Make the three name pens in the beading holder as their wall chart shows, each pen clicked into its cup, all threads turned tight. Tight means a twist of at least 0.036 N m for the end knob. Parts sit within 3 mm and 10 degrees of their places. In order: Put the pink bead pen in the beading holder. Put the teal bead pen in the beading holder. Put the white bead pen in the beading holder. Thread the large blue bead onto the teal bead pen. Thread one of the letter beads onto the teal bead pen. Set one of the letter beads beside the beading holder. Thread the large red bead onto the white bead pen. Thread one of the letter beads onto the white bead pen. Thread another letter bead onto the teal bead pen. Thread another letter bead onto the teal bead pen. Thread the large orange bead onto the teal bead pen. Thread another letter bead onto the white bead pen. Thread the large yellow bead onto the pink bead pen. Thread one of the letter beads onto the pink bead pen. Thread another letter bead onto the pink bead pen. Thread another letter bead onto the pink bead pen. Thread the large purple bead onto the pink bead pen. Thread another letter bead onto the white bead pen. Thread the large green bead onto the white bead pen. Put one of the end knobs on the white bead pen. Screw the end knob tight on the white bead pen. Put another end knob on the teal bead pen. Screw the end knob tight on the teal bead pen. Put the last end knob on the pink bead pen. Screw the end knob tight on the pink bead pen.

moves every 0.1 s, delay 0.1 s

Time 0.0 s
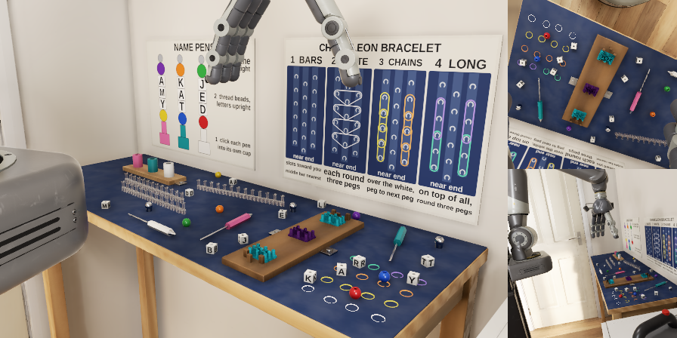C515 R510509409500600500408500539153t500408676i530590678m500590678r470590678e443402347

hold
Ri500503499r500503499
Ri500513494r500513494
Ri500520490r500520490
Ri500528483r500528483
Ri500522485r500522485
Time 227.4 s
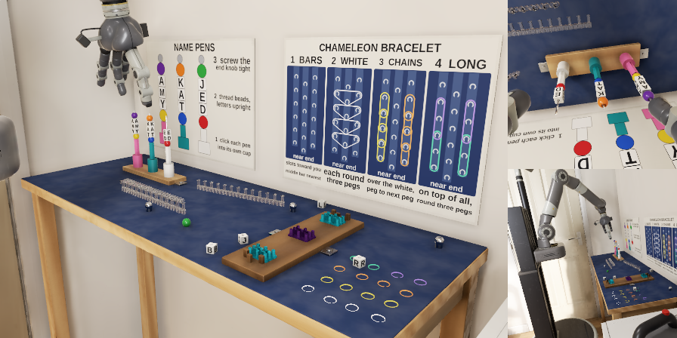C515 R428529530509598517445491583115t500427676i530624657m500565678r470625657e407410435

R522508469498544501500t500508500m500488500
R522508468499546501500t500509500m500488500
R522508468499546501500t500509500m500488500
R522509468499546502500t500509500m500488500
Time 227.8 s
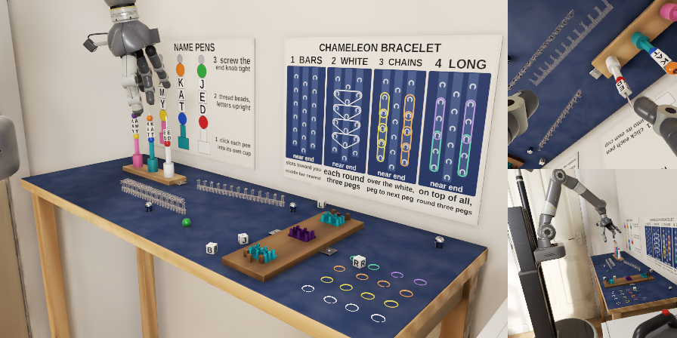C515 R438532516515599506511492599092t500435676i530624657m500550678r470625657e404409433

R523509469499546502500t500510500m500488500
R523509468499546502500t500510500m500488500
R523510468500545501500t500509500m500488500
R523510468500545501500t500511500m500488500
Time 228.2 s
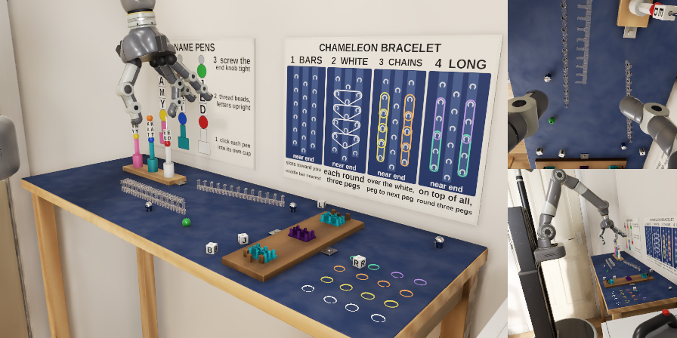C515 R449536502512599495574494567067t500446676i530624657m500536678r470625657e405409433

R523510468501546501500t500511500m500489500
R523510468501546501500t500512500m500495500
R523510468501545501500t500512500m500496500
R523510468502545501500t500512499
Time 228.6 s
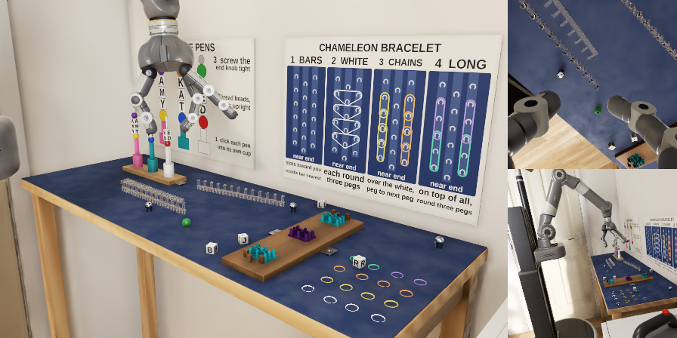C515 R459541487505599491600495502044t500458676i530624657m500525678r470625657e408409433

R523511468502546500500t500513499
R523511467502546500500t500502499m500497499
R523512468501545499500t500506498i500496503m500488496r500496504
R523512468501545499500t500504500i500501500m500501500r500500501
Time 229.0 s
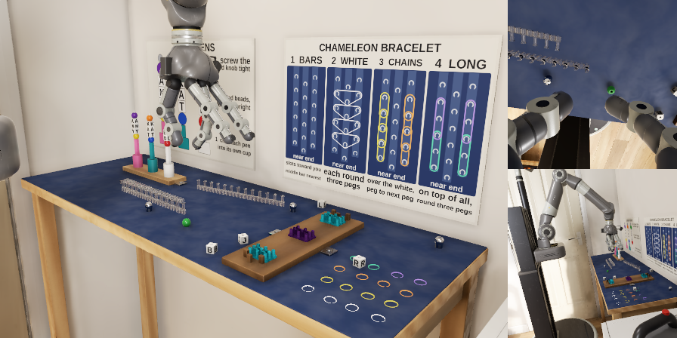C515 R469546473498600493577497436031t500468675i530624657m500522677r470625657e412410433

R522512468502546499500t500503500m500503501
R522513468502546498500t500502501
R522514468501545498500t500499500m500501500r500501499
R521515469500545498500t500506499i500496503m500489497r500499501
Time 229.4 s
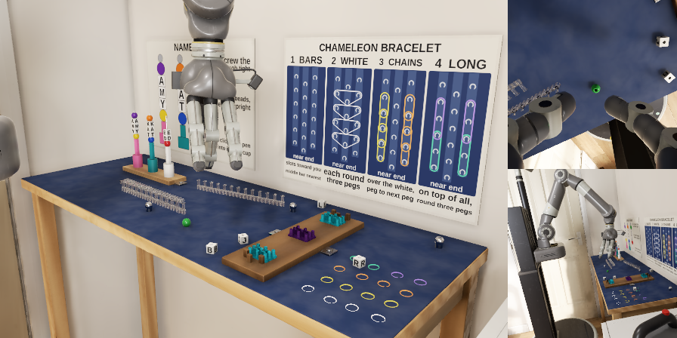C515 R479552459496600498516498401028t500471675i530624657m500522678r470624658e417412434

R521515469500545498500t500502501i500501500m500501501r500501499
R520516470500544498500t500503499i500499501m500496499r500501499
R519517473500542498500t500500501i500502499m500506502r500502498
R517517476499538498500
